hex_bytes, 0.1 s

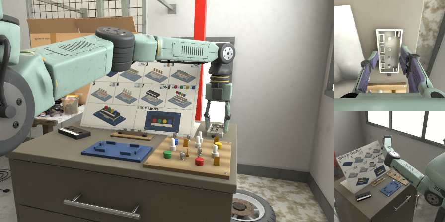R 178 228 801, 0 100 1, 95 0 -32, 51. Base. Camera 246, 0 22 98, 100 -1 0

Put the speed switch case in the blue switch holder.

7F08097B980180081CAAB800800800
